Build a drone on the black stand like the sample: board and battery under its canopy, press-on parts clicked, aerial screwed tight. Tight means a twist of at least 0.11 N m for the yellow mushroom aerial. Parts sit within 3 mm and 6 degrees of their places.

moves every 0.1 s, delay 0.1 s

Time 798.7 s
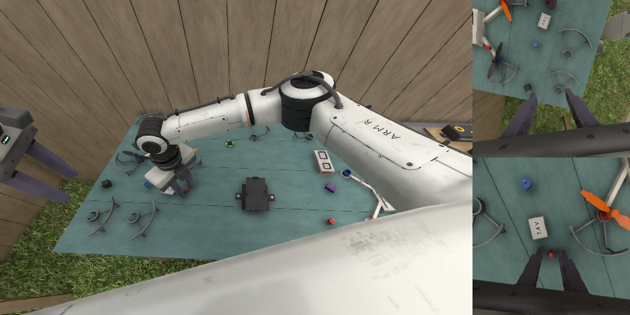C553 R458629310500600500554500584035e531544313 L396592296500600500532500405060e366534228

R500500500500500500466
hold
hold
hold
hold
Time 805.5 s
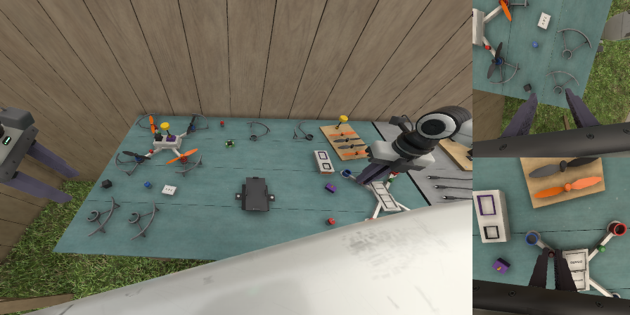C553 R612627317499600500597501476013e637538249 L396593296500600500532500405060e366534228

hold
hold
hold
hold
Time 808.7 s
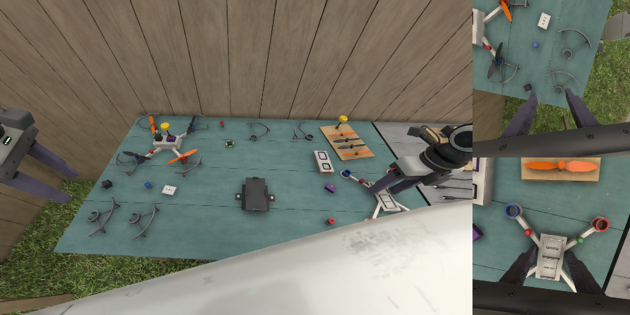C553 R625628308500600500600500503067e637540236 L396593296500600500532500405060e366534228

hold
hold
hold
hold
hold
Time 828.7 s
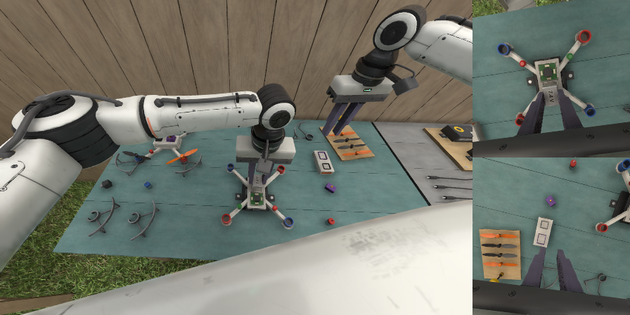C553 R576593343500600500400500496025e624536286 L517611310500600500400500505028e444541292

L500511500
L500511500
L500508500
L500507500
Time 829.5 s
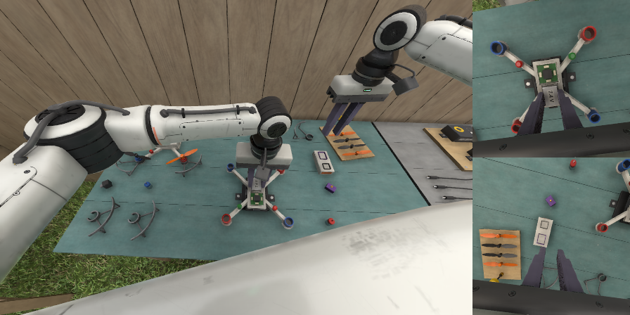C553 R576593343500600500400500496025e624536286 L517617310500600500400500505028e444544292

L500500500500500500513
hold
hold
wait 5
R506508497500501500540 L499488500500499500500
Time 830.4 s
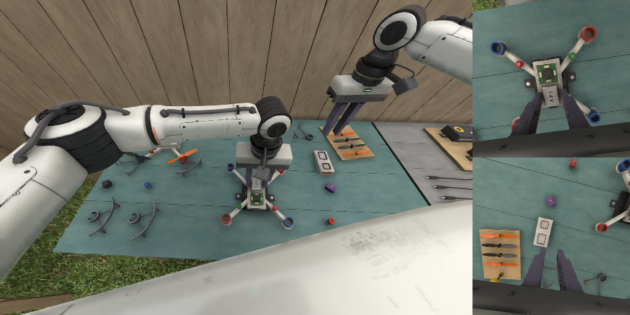C553 R576593343500600500400500496025e624536286 L517617310500600500400500505041e444544292

R513518494500502500540 L495476500500497500500
R516530492500503500540 L483474500500491500500
R516539492500504500540 L469478499500485500500e468487499
R512542494500504500529 L455483499499478500500e457488496
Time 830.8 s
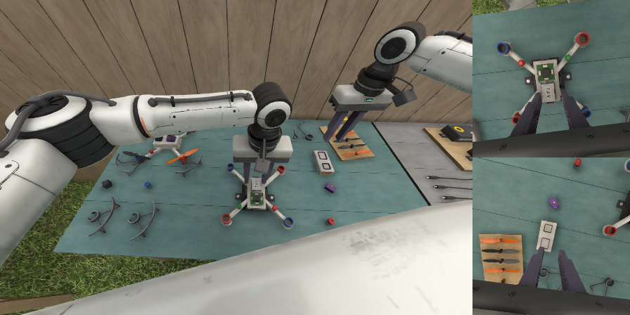C553 R581600341500600500400500498042e626538282 L513609310500600500400500499041e440541292

R508539496500503500500 L446488499499472500500
R504530498 L441491499499471501500
R501520499500501500500 L439492498499472501500
R500510500 L439491498499473500500
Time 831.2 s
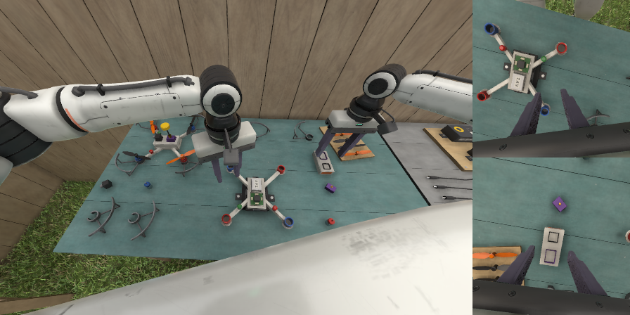C553 R585617339500600499400500503071e628540279 L491603310500600500408501461041e419537289

L439491498500473500500e450494474
L440491499500473501500e454492470
L440491499499473501500e458495468
L440491499499473501500e461496465
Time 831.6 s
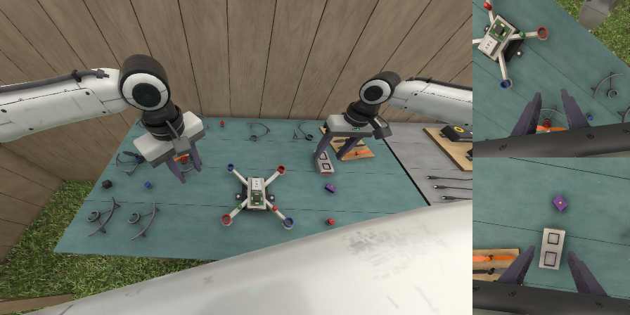C553 R585619339500600500400500503071e628541279 L464599309501600501432501427041e396535277

L440491498499473501500e464495463
L440492498499473501500
L440491499499473501500
L440491499500473500500
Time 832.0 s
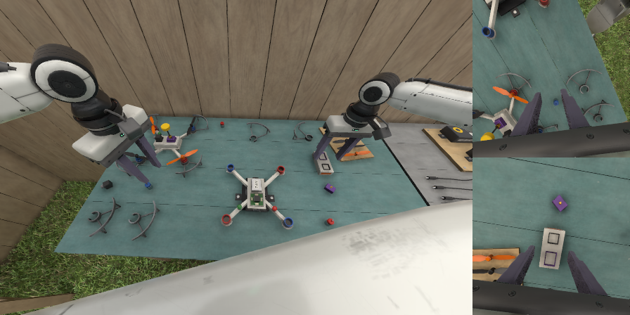C553 R585620339500600500400500503071e628541279 L438596309501600500467500406041e380535261

L440490499500473501500
L440491498500473501500
L440491499500473501500
L440491499500473501500
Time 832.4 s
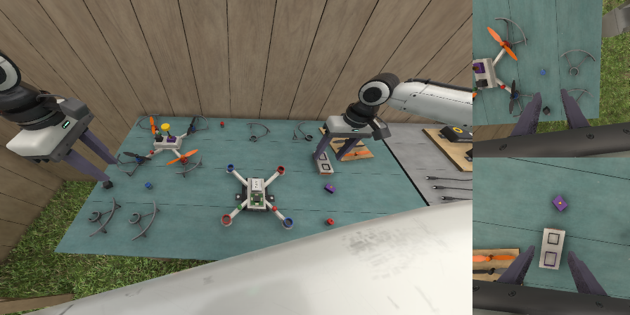C553 R585620339500600500400500503071e628541279 L411592308501600500508500400041e371534245

L442492499500473501500
L451497499500475500500e496496484
L463503499500480500500
L477509500500487501500
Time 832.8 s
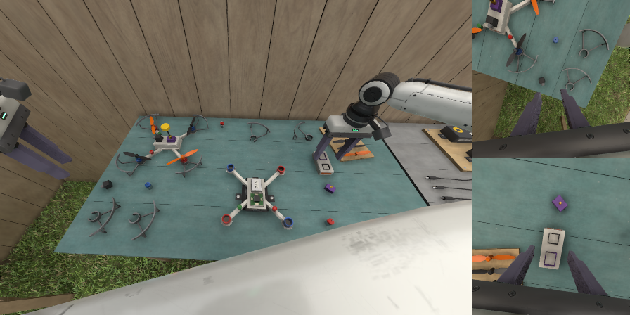C553 R585620339500600500400500503071e628541279 L387589308501600500547500412041e368533236

L488514500500493501500
L495511500
hold
L500500500
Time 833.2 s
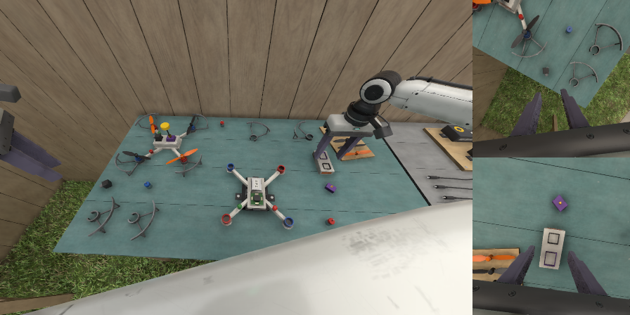C553 R585619339500600500400500503071e628541279 L380593308501600500559500419041e367533234

hold
R500501500
R500506500
R499512500
R499515500
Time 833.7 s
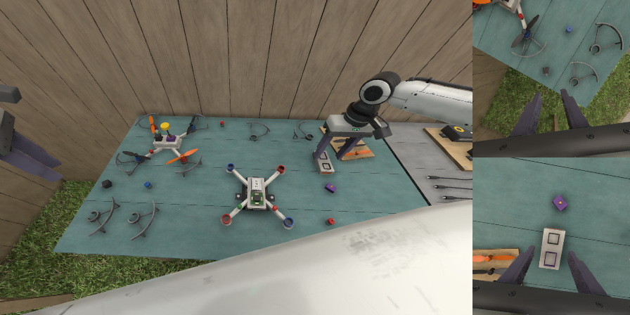C553 R585620339500600500400500503071e628541279 L380593308500600500558500419041e367533234

R500516500
R500514501
R500511500
R500506500
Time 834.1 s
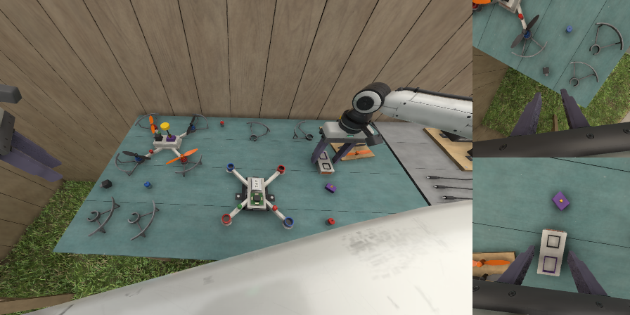C553 R584627339500600499400500503071e627543280 L380593308500600500558500419041e367533234

hold
hold
R500500500500500500466
hold
hold
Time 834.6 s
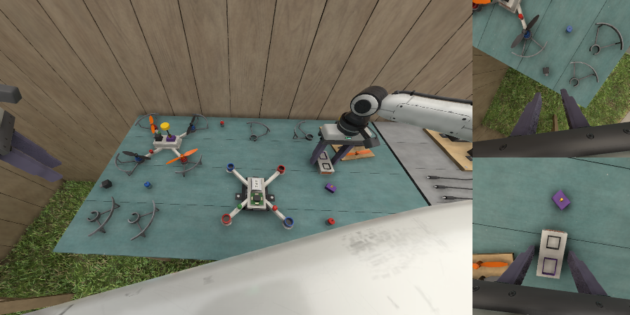C553 R584628339500600500400500503071e627543280 L380593308500600500558500419041e367533234

hold
hold
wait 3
R499487499
R495475497e503491497
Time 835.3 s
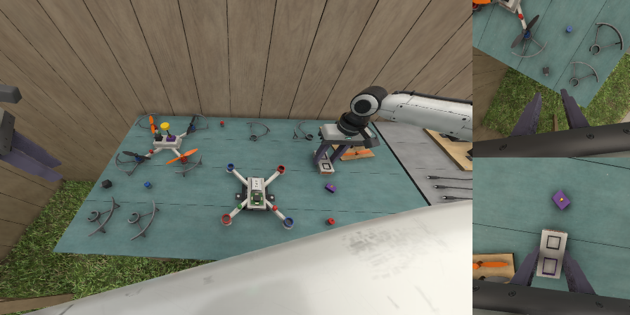C553 R584628339500600500400500503048e627543280 L380593308500600500558500419041e367533234

R483468491
R469467485
R456475478500501500500
R449485474
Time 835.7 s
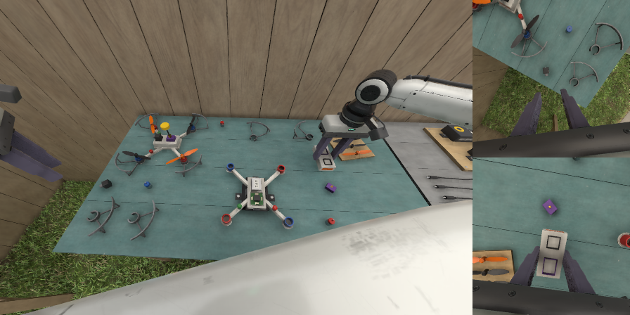C553 R577615335500600500400500503048e627540280 L380593308500600500558500419041e367533234

R446490472
R445491472
R445491472e475501531
R445492472e469499534
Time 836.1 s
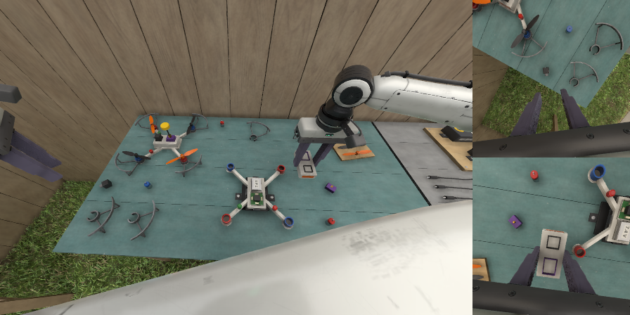C553 R554610323501600501400501504048e621541290 L380593308500600500558500419041e367533234

R445492472
R446492472
R451496475500501501500
R458501479
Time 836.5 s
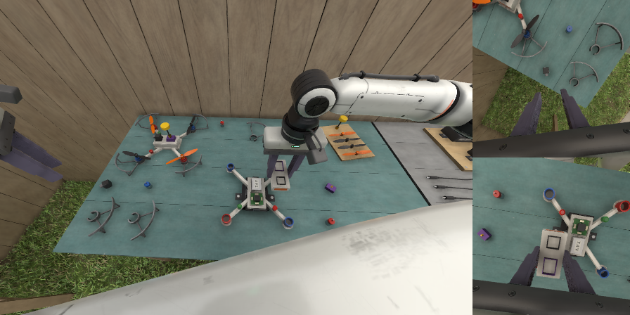C553 R530606311501600500400501504048e604542305 L380593308500600500558500419041e367533234

R473506486
R488509494
R496509498
R498506499
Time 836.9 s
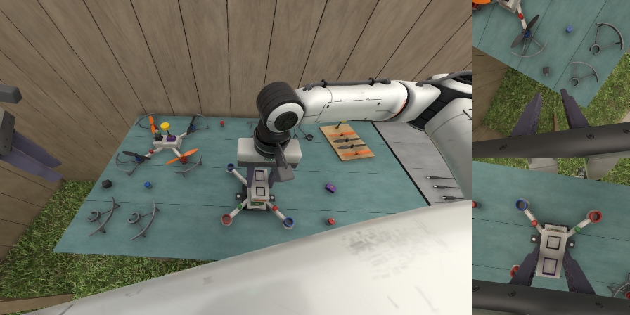C553 R517608305500600500400500505048e592544312 L380593308500600500558500419041e367533234

R499503500
R499502500
hold
hold
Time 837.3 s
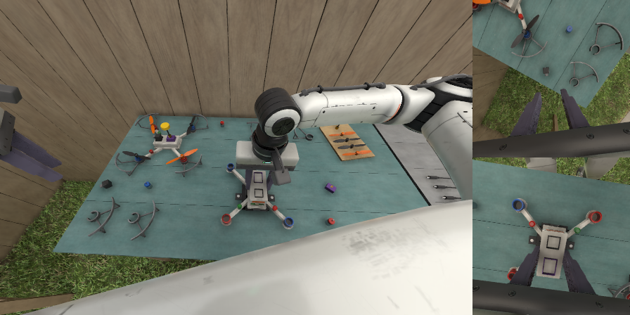C553 R516610305500600500400500505048e591545312 L380593308500600500558500419041e367533234

hold
R501504500499500500500
R501508500
R500508500
R500506500
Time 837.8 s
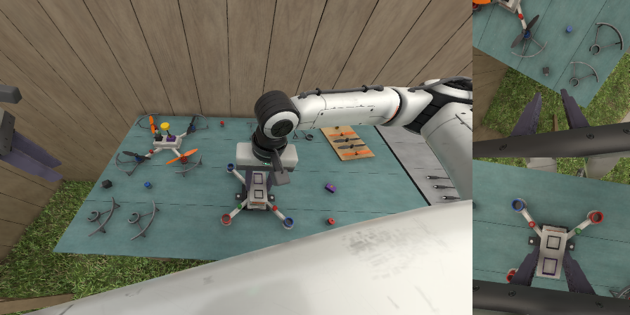C553 R517612304500600499400500505048e591546312 L380593308500600500558500419041e367533234

R500506500
R500506500
R500507500
R500508500
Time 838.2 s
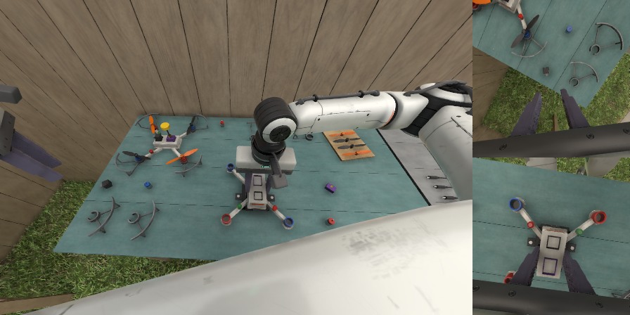C553 R517615304500600499400500505048e591548312 L380593308500600500558500419041e367533234

hold
R500502500
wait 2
R500504500
R500506500
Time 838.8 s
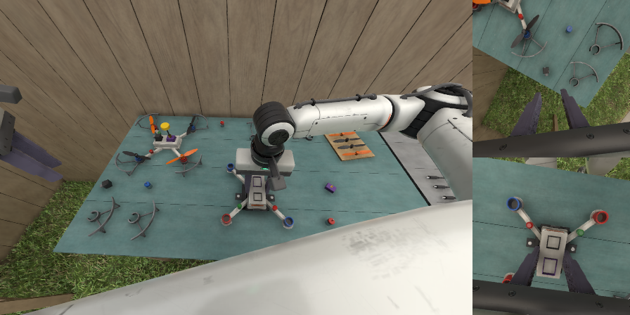C553 R516617305500600500400500505048e591549312 L380593308500600500558500419041e367533234

R500508500
R500510500
R500512500
R500513500
R501514500
hold
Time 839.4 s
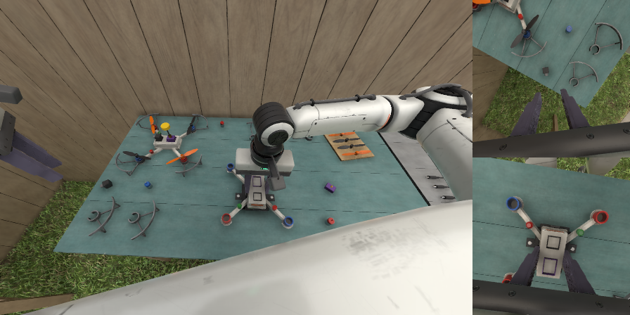C553 R516617305500600500400500505048e591549312 L380593308500600500558500419041e367534234

hold
hold
R500507500
R500501500
R500500500e502497500
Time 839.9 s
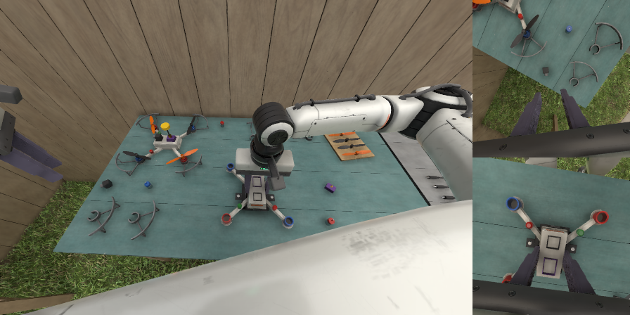C553 R516617305500600500400500505048e591549312 L380593308500600500558500419041e367534234

R500500500500500500513e501495501
Re501499500
hold
hold
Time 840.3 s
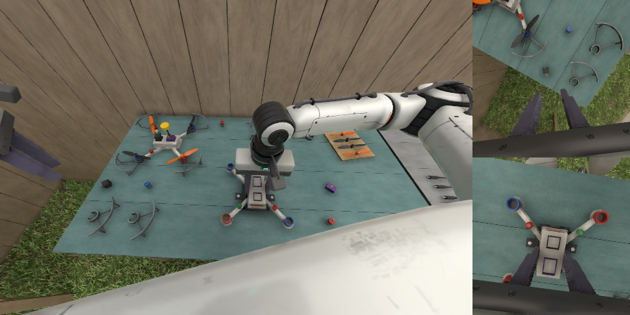C553 R516617305500600499400500505058e591548312 L380593308500600500558500419041e367533234

hold
R500500500
L500500500
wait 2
R500489500
R502477500500501500500
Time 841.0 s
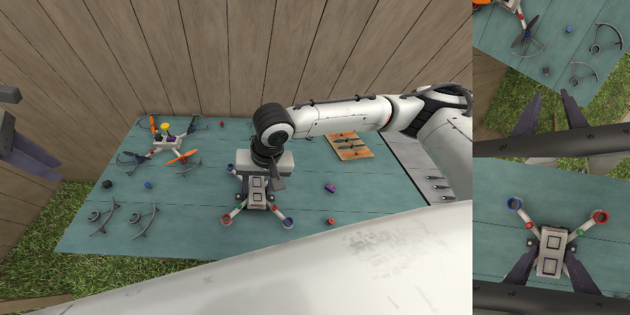C553 R516617305500600499400500505061e591549312 L380593308500600500558500419041e367534234

R513473502500504500500
R528475503500508500491
R542487505500513500500
R552501506500517500500
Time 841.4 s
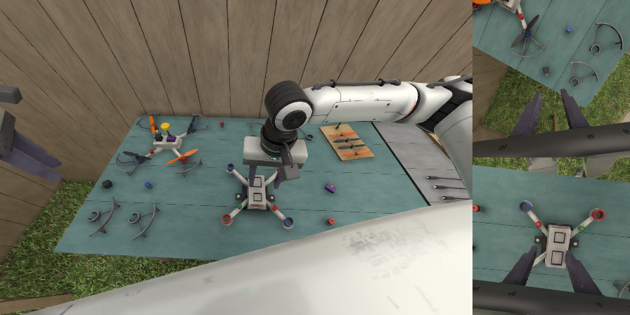C553 R523606305500600500401500511061e598543309 L380593308500600500558500419041e367534234

R557508506499518500500
R558509507500517499500
R557508507500516499500
R556508507500515499500
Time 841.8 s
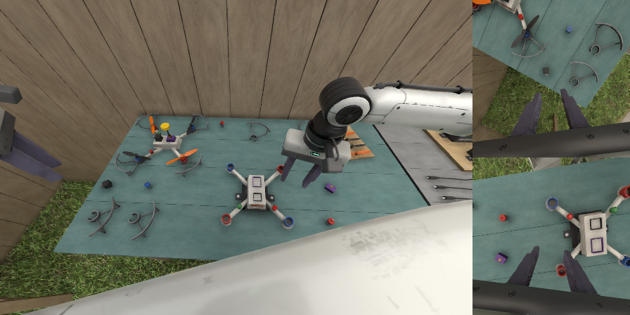C553 R546608308499600500407499536052e620542291 L380593308500600500558500419041e367534234

R557509507500516499500
R556509506500516499500
R549512505500515500500
R539516505501513500500
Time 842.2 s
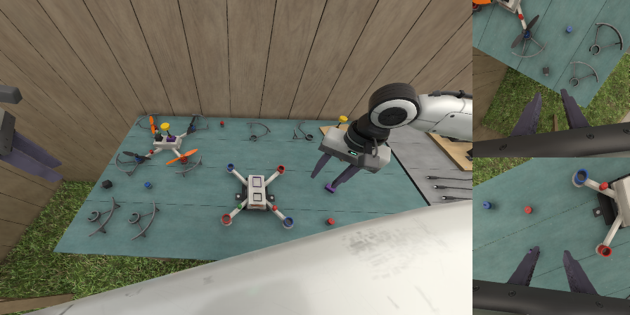C553 R571612311500600499418500558052e633538268 L380593308500600500558500419041e367534234

R524518503501508499500
R511516501500504499500
R503509501
hold
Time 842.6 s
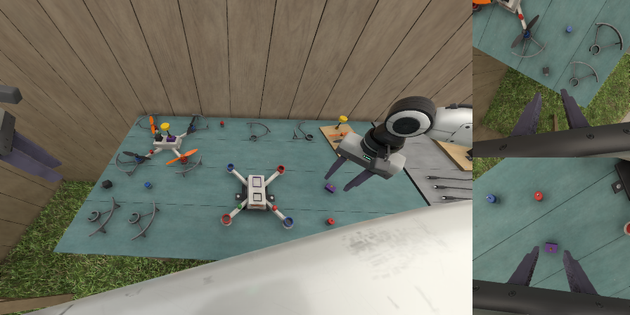C553 R583619312499600500427500568052e635536260 L380593308500600500558500419041e367534234

hold
R500500500
R500501500
R499506500
R499512500
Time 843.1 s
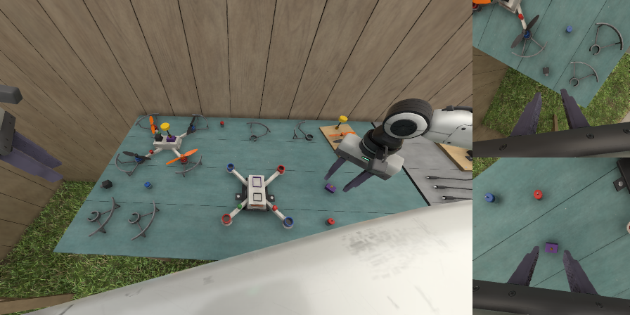C553 R583620312500600500427500568052e635536261 L380593308500600500558500419041e367534234

R499515500
R500516500
R500514500
R500511500
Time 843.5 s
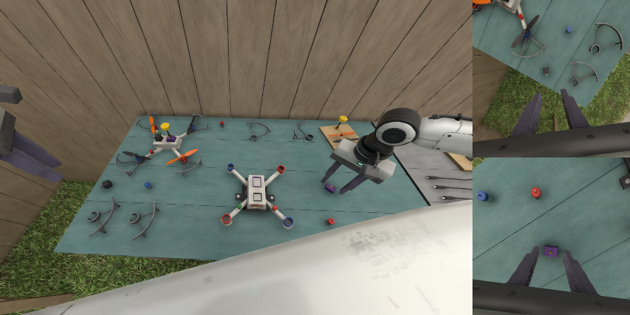C553 R583626312500600500427500568052e635537262 L380593308500600500558500419041e367534234

hold
R500501500
hold
R500500500500500500467
hold
